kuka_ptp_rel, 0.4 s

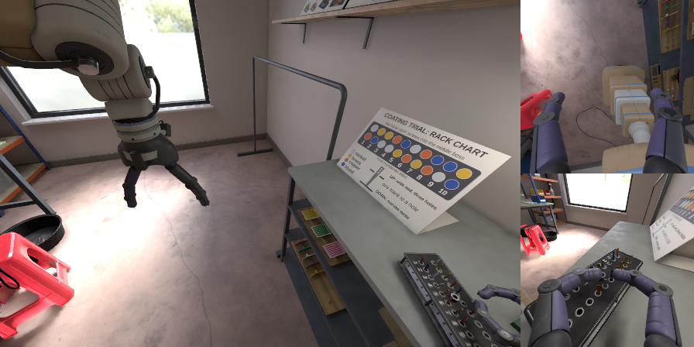R joints 112 137 -130 112 -27 41 129, 262 -449 903, 81 54 -25, 56 -83 3, 13, tips 0 -15 130, 0 15 131. L joints 140 13 -121 92 -72 45 -107, 400 177 1058, 0 0 -100, 0 -100 0, 126, tips 0 75 146, 0 -74 147. Torso joints 451. Base. Head -2 36. Camera 111 -5 1336, 81 -2 -59, -3 -100 0

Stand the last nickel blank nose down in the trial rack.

R: PTP_REL {A1 -12.95, A2 -0.83, A3 17.12, A4 8.46, A5 -2.97, A6 -4.65, A7 -20.83}
R: GRIP(13.2)
L: PTP_REL {A1 -0.34, A2 0.09, A3 0.03, A4 0.20, A5 0.19, A6 -0.36, A7 0.23}
SET_torso({t1 2.2})
